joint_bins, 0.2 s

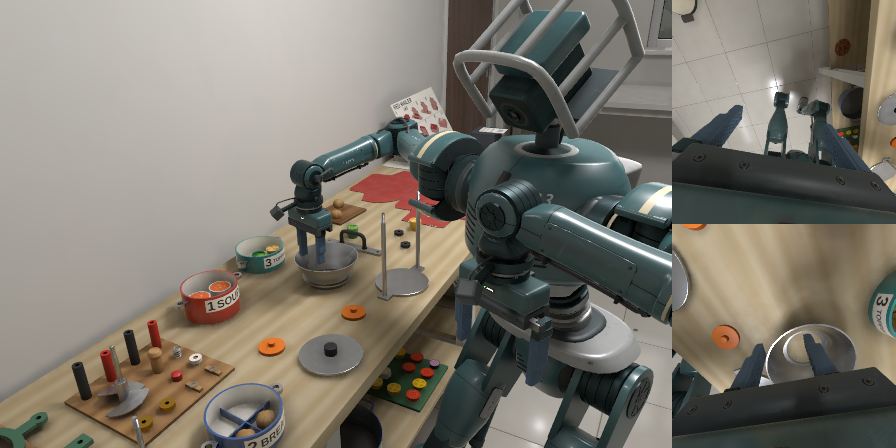R joints 89 119 -96 125 -94 84 -3, 219 -497 917, 1 -1 -100, 18 -98 1, 53. L joints 104 49 -79 130 -69 100 -97, 313 161 1061, 0 0 -100, 0 -100 0, 110. Torso joints 379. Base. Camera 809 560 1526, -49 -78 -40, -83 55 -5

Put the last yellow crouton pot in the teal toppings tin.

128 130 128 130 128 127 129 124 128 128 128 128 128 128 128 255 128 128 128 128
